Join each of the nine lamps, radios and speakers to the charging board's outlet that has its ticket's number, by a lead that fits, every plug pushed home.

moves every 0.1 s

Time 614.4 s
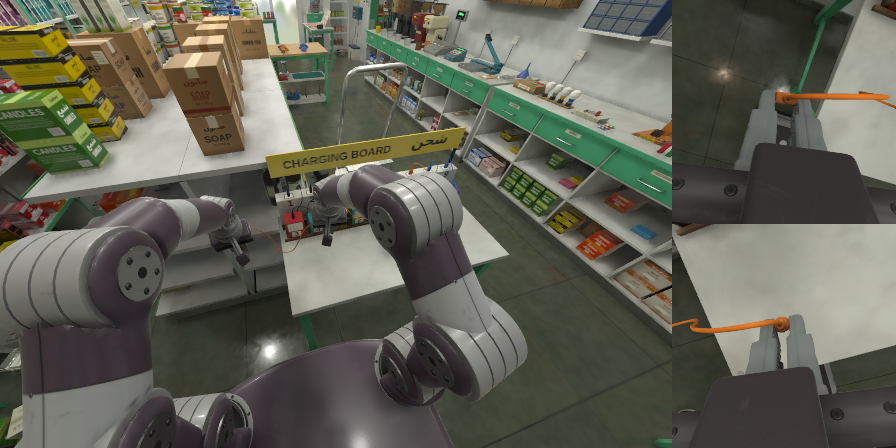C548 R495639368495595531599500515011e524549298 L429639348485595528591502542016e444546274

hold
hold
L501498499
hold
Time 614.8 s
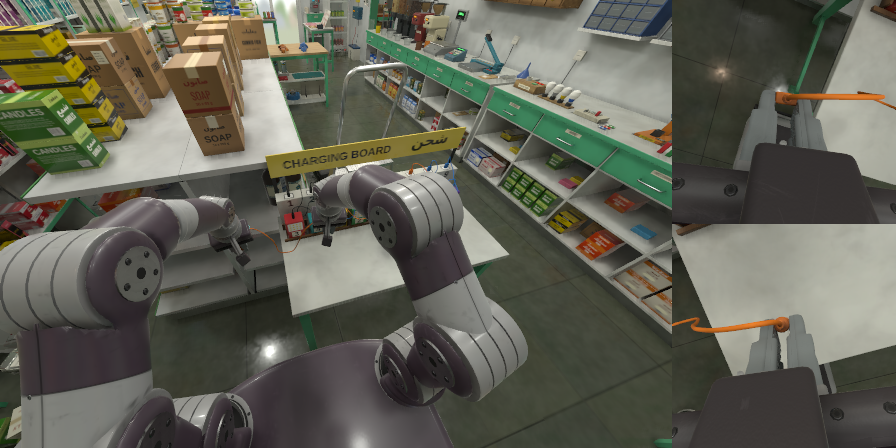C548 R495639368495595531599500515011e524549297 L429639348486595528590501543016e444546274

hold
hold
R501499499 L501499499
hold
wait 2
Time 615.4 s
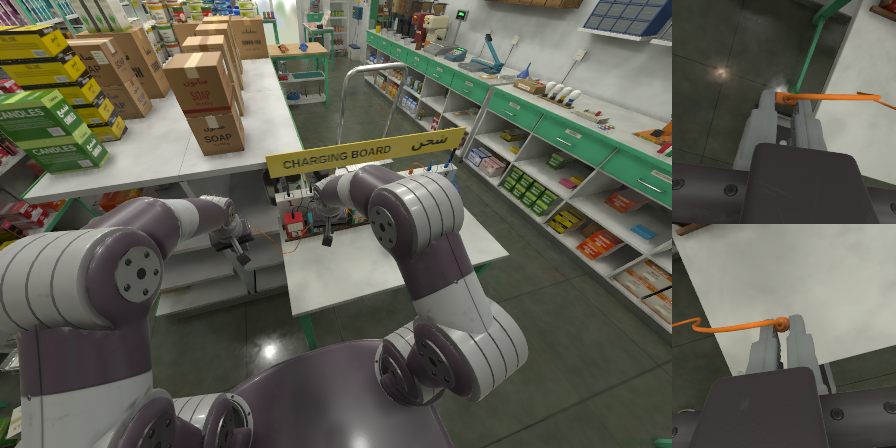C548 R495639368495595531599500515011e524549297 L429639348486595528590501543016e444546274

B500498500
B499492500
B497482500
B495473500
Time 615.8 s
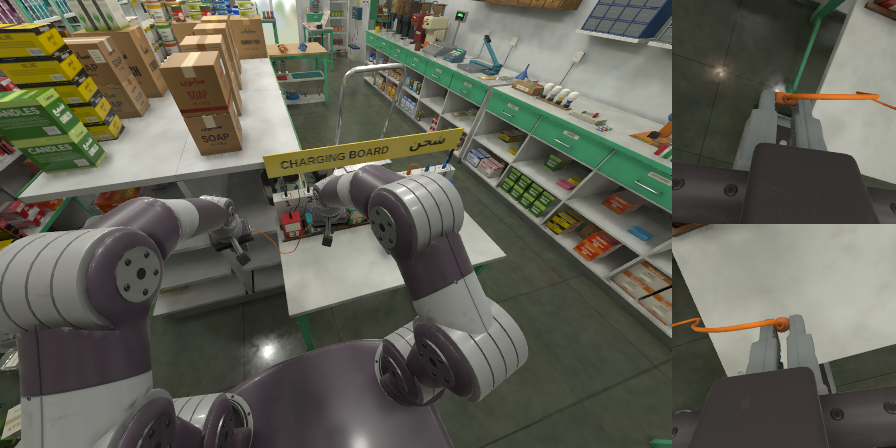C548 R496639368496595531599500515011e526549297 L430639348487595528590500543016e446546274

B494464500
B493455500
R502500500 B492448500
B490443500
